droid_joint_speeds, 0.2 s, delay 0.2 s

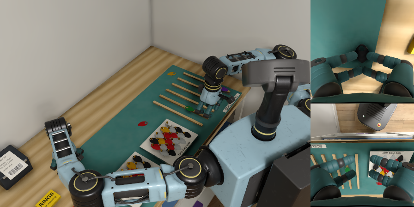R joints 95 30 -78 119 100 -100 -25, 349 -47 131, 0 1 -100, -42 91 1, 28, tips 19 -22 109, 19 22 109, -19 22 109, -19 -22 109. L joints 96 77 -103 81 -89 82 123, 472 508 14, 3 2 -100, -48 88 0, 16, tips 19 16 108, 19 -17 109, -19 -6 108, -19 7 108. Torso joints 638. Base. Camera -326 545 1023, 64 -34 -69, -48 -88 -2

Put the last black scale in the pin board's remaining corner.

[0.01, 0.17, 0.09, 0.12, 0.09, -0.05, -0.03, 0.75, 0.000, 0.000, 0.000, 0.000, 0.000, 0.000, 0.000, 0.000, 0.000, 0.000, 0.000, 0.000, 0.01, -0.12, 0.13, 0.55, 0.04, 0.09, -0.84, 0.99, 0.000, 0.000, 0.000, 0.000, 0.000, 0.000, 0.000, 0.000, 0.000, 0.000, 0.000, 0.000, 0.000, 0.000, 0.000, 0.00]
